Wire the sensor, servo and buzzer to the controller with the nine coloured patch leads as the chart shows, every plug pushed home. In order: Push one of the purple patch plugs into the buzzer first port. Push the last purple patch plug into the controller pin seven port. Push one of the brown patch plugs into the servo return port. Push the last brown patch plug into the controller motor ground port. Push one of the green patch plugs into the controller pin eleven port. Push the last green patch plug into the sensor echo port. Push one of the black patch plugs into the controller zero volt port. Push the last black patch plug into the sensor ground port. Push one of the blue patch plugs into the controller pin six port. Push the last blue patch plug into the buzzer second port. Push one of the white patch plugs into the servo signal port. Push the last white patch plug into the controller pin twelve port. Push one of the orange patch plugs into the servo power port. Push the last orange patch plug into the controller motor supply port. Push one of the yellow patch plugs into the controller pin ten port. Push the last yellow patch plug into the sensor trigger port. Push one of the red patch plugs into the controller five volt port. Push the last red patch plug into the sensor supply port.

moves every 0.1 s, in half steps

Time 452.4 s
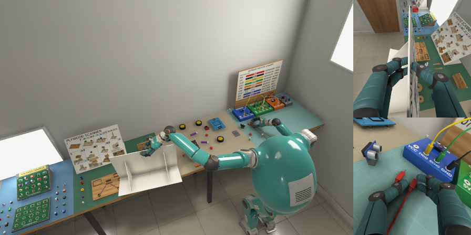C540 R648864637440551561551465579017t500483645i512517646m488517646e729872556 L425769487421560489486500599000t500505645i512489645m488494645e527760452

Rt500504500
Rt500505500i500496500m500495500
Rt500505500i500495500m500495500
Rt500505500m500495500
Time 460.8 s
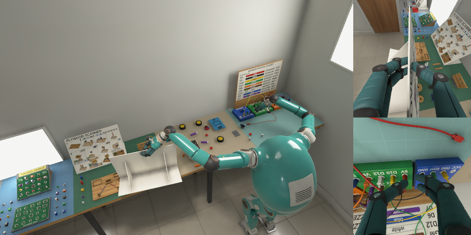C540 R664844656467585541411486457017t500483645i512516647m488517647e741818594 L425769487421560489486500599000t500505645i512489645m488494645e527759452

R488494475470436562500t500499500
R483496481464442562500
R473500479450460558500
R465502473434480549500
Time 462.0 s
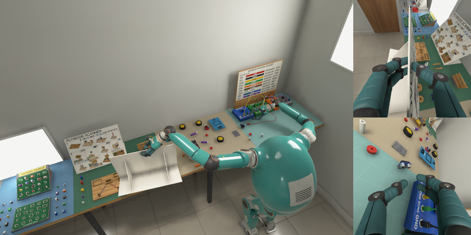C540 R644847636415552492457438566018t500482645i512517647m488517647e742833587 L425769487421560489486500599000t500505645i512489645m488494645e527759452

R481524479439556496500
R484526482450548499500 Lt500473482i500520490
R489530488466536501500
R496530493482524501500
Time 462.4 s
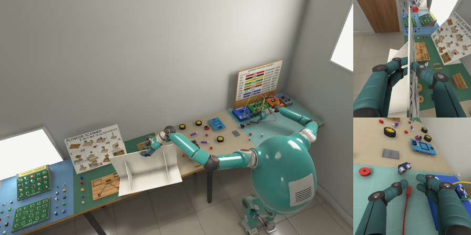C540 R641853634414551504482464592018t500482645i512517647m488517647e748832584 L425769487421560489486500599000t500505645i512489645m488493645e527760452

R499518499493510501500
hold
R500500500
R500500500500500500500
R500502500
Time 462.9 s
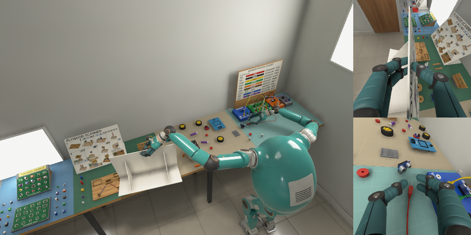C540 R641854633414551505485466593018t500482645i512517647m488517647e748833583 L425769487421560489486500599000t500505645i512489645m488493645e527760452

R500512503
R500522506500502500500
R498530507
R498534507500502500500
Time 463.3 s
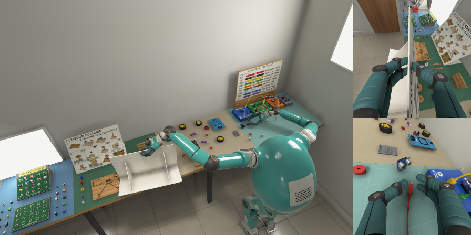C540 R641857634414551506486466593018t500482645i512517647m488517647e747835583 L425769487421560489486500599000t500505645i512489645m488493645e527760452

R500530506
R501522501
R500514500
R500510500
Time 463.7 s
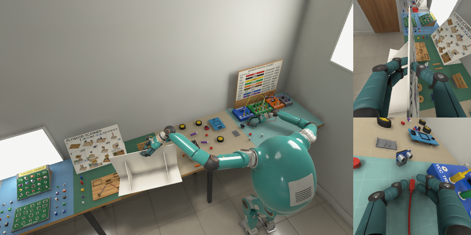C540 R641863635414551506486466593018t500482645i512517647m488517647e746838582 L425769487421560489486500599000t500505645i512489645m488493645e527760452

R500506500
hold
hold
Rt500504500i500495500m500495500
hold
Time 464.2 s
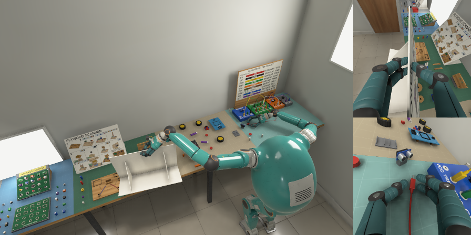C540 R641864635414551506486466593016t500483645i512516647m488516647e746838582 L425769487421560489486500599000t500505645i512489645m488493645e527760452

Ri500494500m500495500
Rt500504501i500494500m500494500
Rt500504501i500494500m500494500
Rt500502500i500494499m500499499
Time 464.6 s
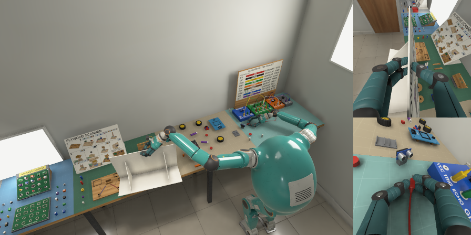C540 R641864635414551506486466593006t500487646i512509647m488511648e746838582 L425769487421560489486500599000t500505645i512489645m488493645e527760452

Rt500502499i500499499m500497499
Rt500514493i500491495m500488494
Rt500525486i500484491m500479490
Rt500521489i500486493m500481491
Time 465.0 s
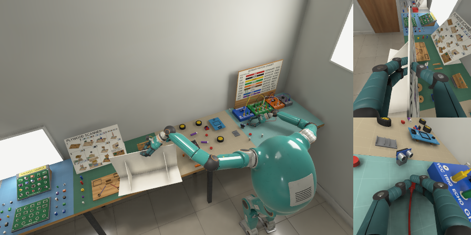C540 R641864635414551506486466593000t500491644i512501643m488512647e746838582 L425769487421560489486500599000t500505645i512489645m488493645e527760452

R500488500t500512494i500496498m500484493
R500466500t500510495m500483493
R501440501501500499500
R501416501503500497500t500511495
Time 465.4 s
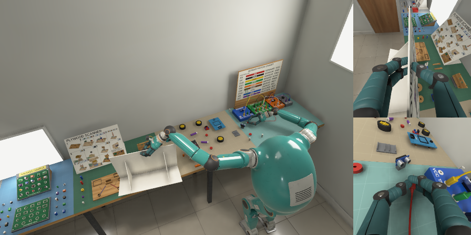C540 R641857635415552506486465593000t500492644i512500642m488512647e747835583 L425769488421560489486500599000t500505645i512489645m488493645e527760452

R500398500509500492500e512432525
R500386497518500484500
R499380496528498474500
R497374497538496468500
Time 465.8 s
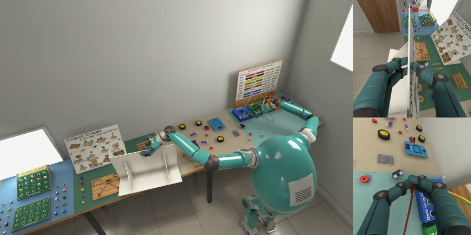C540 R641837635419558512483458589000t500492644i512500642m488512647e748818589 L425769488421560489486500599000t500505645i512489645m488493645e527760452

R499376499544492460500
R497378500546488453500
R502380511549482447500
R514384528551476443500t500513494i500496499m500481492
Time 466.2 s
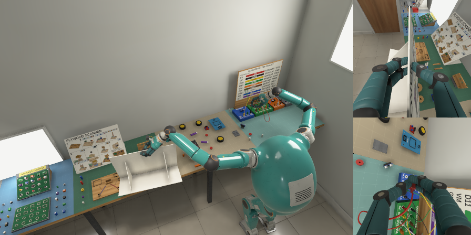C540 R641807636443576531455439566000t500491644i512500642m488512647e738797598 L425769487421560489486500599000t500505645i512489645m488493645e527760452

R532398547547472441500t500512494i500497499m500482492
R545412565540468442500t500514493i500495498m500480491
R556430579534464445500t500518491i500493496m500478489
R562450587529460449500t500521488i500490494m500475487
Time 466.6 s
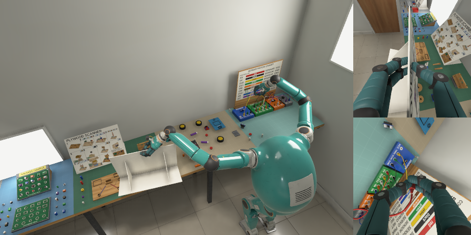C540 R651788650467583545419451533000t500492644i512499643m488512647e727782601 L425769487421560489486500599000t500505645i512489645m488493645e527760452

R566468594528454453500t500523486i500488493m500473486
R567484598523450460500t500525484i500487492m500470484
R563498602520444463500t500526483i500487492m500469483
R553508600520438466500t500526483i500487492m500469482
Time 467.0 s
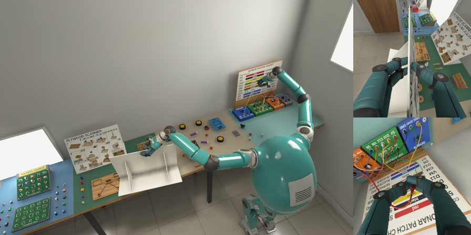C540 R664783668476584548404474498000t500493644i512497641m488512647e724778601 L425769487421560489486500599000t500505645i512489645m488493645e527760452

R528522588520430468500t500526484m500468482
R488538565520422471500
R451556536518420475500e470516511
R427572506516422482500e480530513
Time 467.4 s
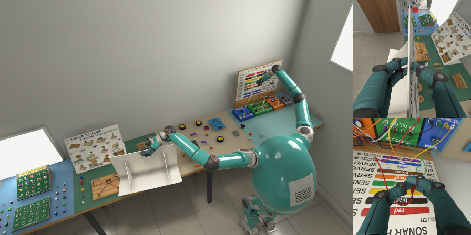C540 R664791684468584544420501439000t500493644i512496641m488512647e717779604 L425769488421560489486500599000t500505645i512489645m488493645e527760452

R416578484513430488500
R415580475509448495500t500521488i500491495m500471485
R417582468504462499500t500516492i500495498m500475488
R421584461500476500500t500510496i500499500m500480491
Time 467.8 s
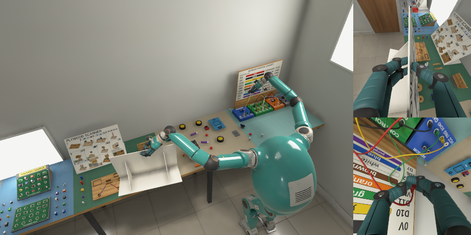C540 R648806680458584535450510414000t500493644i512496641m488512647e714789606 L425769487421560489486500599000t500505645i512489645m488493645e527760452

R427582452t500509496i500499500m500481491
R434584441499508501500i500499499
R445584434500524500500
R454586426500538500500
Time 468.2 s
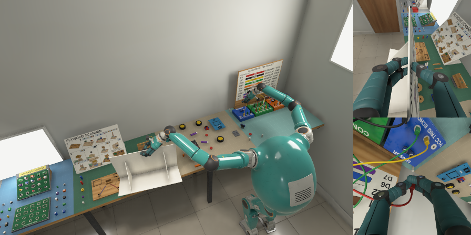C540 R633824669457584534451510413000t500491645i512498642m488511647e714800607 L425769488421560489486500599000t500505645i512489645m488493645e527760452

R465582429499544501500t500515493i500496498m500479490
R482576441499548501500t500518491i500494497m500477489
R494568457499544501500t500521489i500491495m500474487
R498552477499534501500t500523487i500490494m500472485
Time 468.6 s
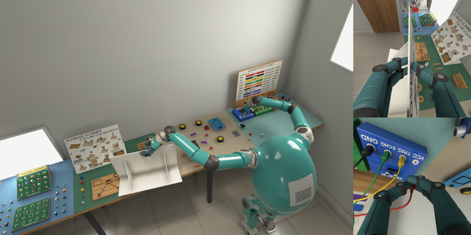C540 R626843655472584547424510436000t500492645i512497642m488511647e713807607 L425769487421560489486500599000t500505645i512489645m488493645e527760452

R502536493500522500500
R501516499500510500500t500517491i500495497m500476488
Rt500511495i500499500m500480491
Rt500510496i500501500m500481491
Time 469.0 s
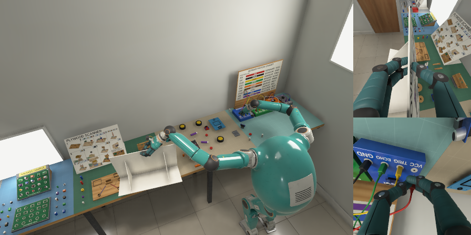C540 R627848654477584550417510444000t500492645i512496642m488512647e712810607 L425769488421560489486500599000t500505645i512489645m488493645e527760452

hold
R500502500500500497500
R497508500500500492500
R496512498501500489500
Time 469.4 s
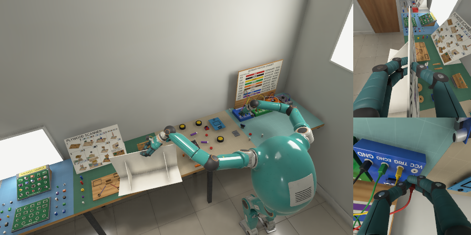C540 R627849654479584549418512444000t500491645i512498642m488511647e710810607 L425769487421560489486500599000t500505645i512489645m488493645e527760452

R496514498502500490500
R499512499
R503512500500500497500
R503510500
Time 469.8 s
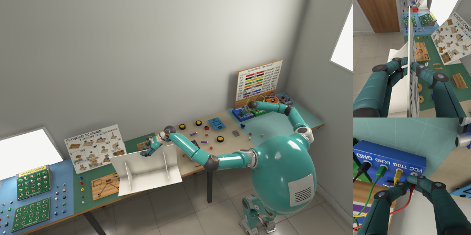C540 R626851654483585550418516445000t500491645i512498642m488511647e708810607 L425769487421560489486500599000t500505645i512489645m488493645e527760452

R500508500
Rt500513494i500497499m500480491
R500506500t500516491i500495497m500478489
Rt500519489i500492496m500475487
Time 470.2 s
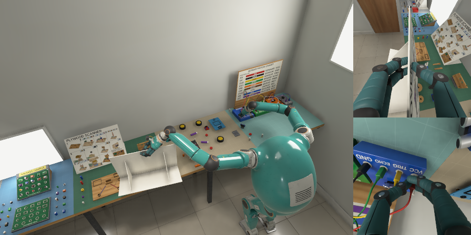C540 R626852654483585550418517445000t500491645i512498642m488511647e708810607 L425769487421560489486500599000t500505645i512489645m488493645e527760452

Rt500522487i500491494m500473485
Rt500524485i500489493m500470483
R500508500t500527483i500487492m500468481
R500514500
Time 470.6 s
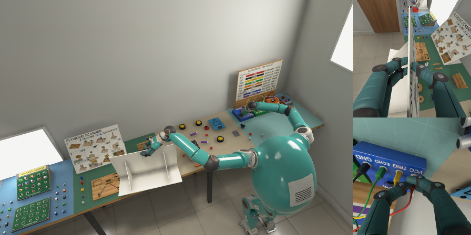C540 R626852654483585550418517445000t500492644i512496641m488511647e708811607 L425769487421560489486500599000t500505645i512489645m488493645e527760452

R501522501t500526484i500488493
R503526503
R504528502
R504534502
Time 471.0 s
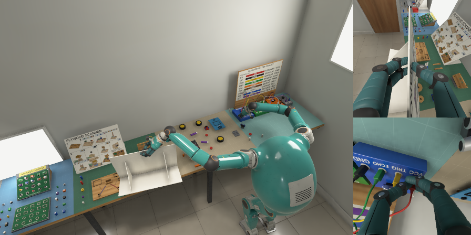C540 R626854654483584551418517445000t500493644i512495641m488511647e709812607 L425769487421560489486500599000t500505645i512489645m488493645e527760452

R506536503
R504530502t500528481m500472485
hold
hold
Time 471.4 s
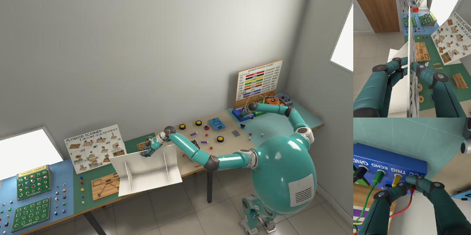C540 R627855654482584551418517445000t500494643i512495641m488512647e709813606 L425769487421560489486500599000t500505645i512489645m488493645e527760452

R504524502e499500499
R503518500
R503514500
hold
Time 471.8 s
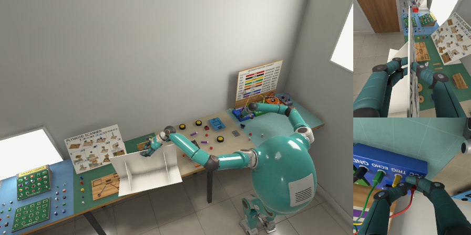C540 R627855654482584551418517445000t500494643i512495641m488513647e709811606 L425769487421560489486500599000t500505645i512489645m488493645e527760452

hold
hold
R503508500t500516491i500494496m500483493
R503502500t500502500i500499500m500498500
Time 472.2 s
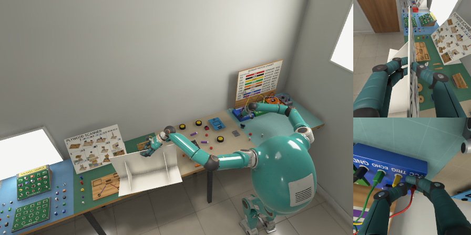C540 R627855654483584551419517444000t500494643i512495641m488513647e709811607 L425769487421560489486500599000t500505645i512489645m488493645e527760452

R503500500t500499500i500501500m500501500
R503498500t500498500i500502500m500502500
R501498501t500497499i500503500m500503499
R501494499t500495500i500511502m500504499
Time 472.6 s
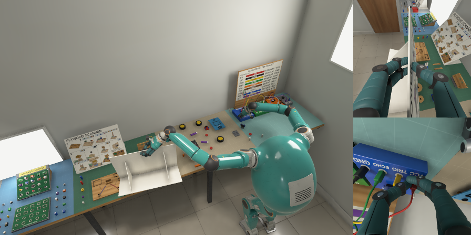C540 R627854654483585550418517445000t500491644i512497641m488517648e709811607 L425769487421560489486500599000t500505645i512489645m488493645e527760452

R505478490t500494501i500515504
R508458482t500494502i500516505
R511436471496502501500t500495502i500511504m500500499
R516418461490504501500i500507502m500498500
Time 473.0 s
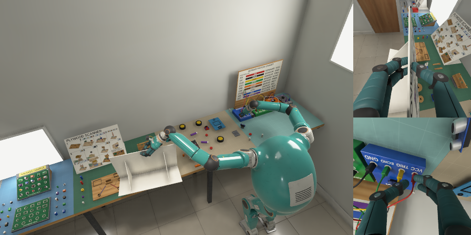C540 R628846650483585549418516445014t500484645i512512645m488519647e710807607 L425769487421560489486500599000t500505645i512489645m488493645e527760452

R532414452480508502500i500504501
R551416446471512504500
R572436443467514503500t500499500
R592456441469514501500
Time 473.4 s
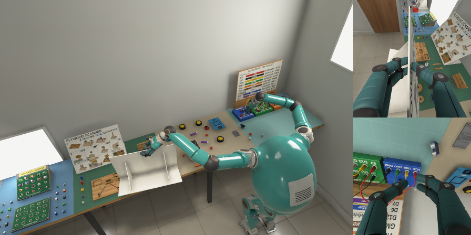C540 R639829638484593534414504450017t500483646i512516646m488517647e717798606 L425769487421560489486500599000t500505645i512489645m488493645e527760452

R602478440470514500500e582478474
R604492439472512499500
R605498437475512499500i500501500
R605502437475512499500
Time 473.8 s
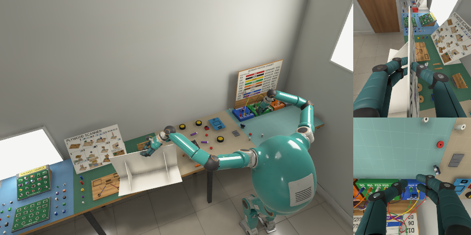C540 R658825626486597519410496457018t500482646i512516646m488517647e737795599 L425769487421560489486500599000t500505645i512489645m488493645e527760452

R606502439475512499500
R608502437476512497500
R607500436478510496500
R607500436478510496500
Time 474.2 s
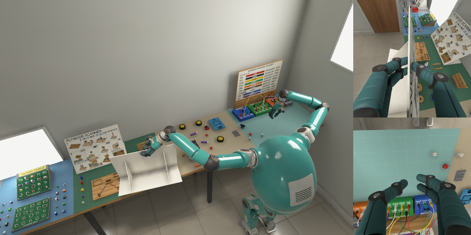C540 R683825610488599502406490467018t500482646i512517646m488517647e757788583 L425769488421560489486500599000t500505645i512489645m488493645e527760452

R605502437478510496500
R604502439478510496500
R604500439479510495500e527394365
R601500438480510496500e509412376
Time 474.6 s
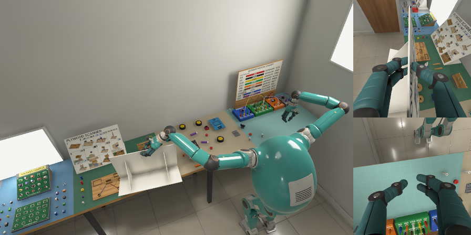C540 R706826596491599487404488476018t500482646i512517646m488517647e768767555 L425769487421560489486500599000t500505645i512489645m488493645e527760452

R591500445483508496500
R577500454486506496500
R558502466489506497500
R539500478492504497500
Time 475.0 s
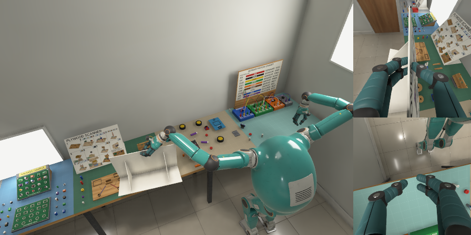C540 R722826585491597478402487483018t500482646i512517646m488517647e767757536 L425769487421560489486500599000t500505645i512489645m488493645e527760452

R522500488
hold
hold
hold
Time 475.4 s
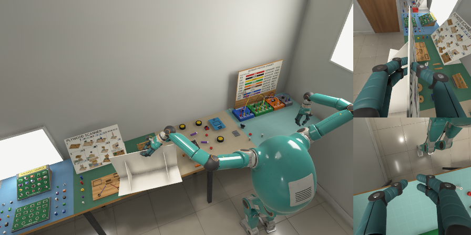C540 R725825584492597476402488484018t500482646i512517646m488517647e767756534 L425769487421560489486500599000t500505645i512489645m488493645e527760452

B500498500
B502493500
B504486500
B506479500
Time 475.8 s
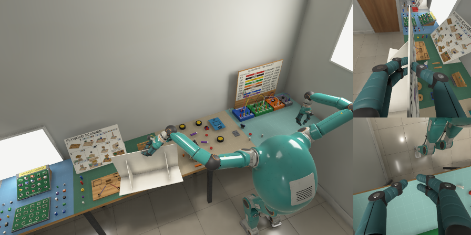C540 R728825586492597476402488484018t500482646i512517646m488517647e769756536 L428769490421561489486500599000t500505645i512489645m488493645e530760454

B508474500
B509470500
B509468499
B509467499
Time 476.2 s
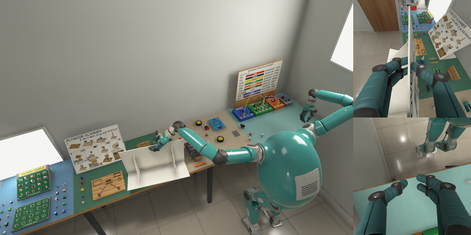C540 R740825594492597476402488484018t500482646i512517646m488517647e780756544 L440769498421561489486500599000t500505645i512489645m488493645e540760461

B509469500
B508473500
B507478500
B505484500
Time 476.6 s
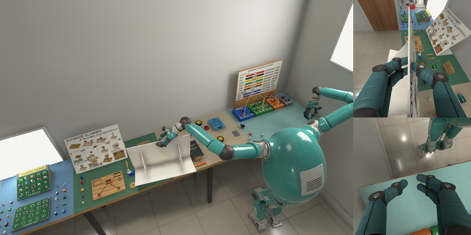C540 R750826601492597476402488484018t500482646i512517646m488517647e791756551 L450769505421560489486500599000t500505645i512489645m488494645e551760469

B503491500
hold
hold
hold
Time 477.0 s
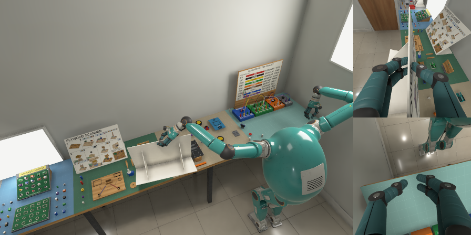C540 R751825601492597476402488484018t500482646i512517646m488517647e793756552 L450769506421561489486500599000t500505645i512489645m488493645e553760470

hold
hold
hold
hold
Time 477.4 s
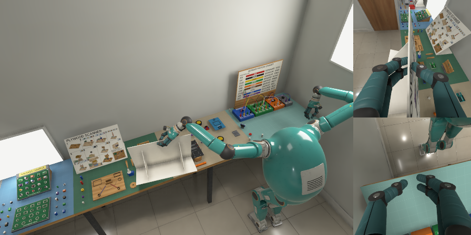C540 R751825601492597476402488484018t500482646i512517646m488517647e792756552 L451769506421560489486500599000t500505645i512489646m488494645e553760470

hold
L508498509500504500500
L516498518500508500500
L520498525500510500500
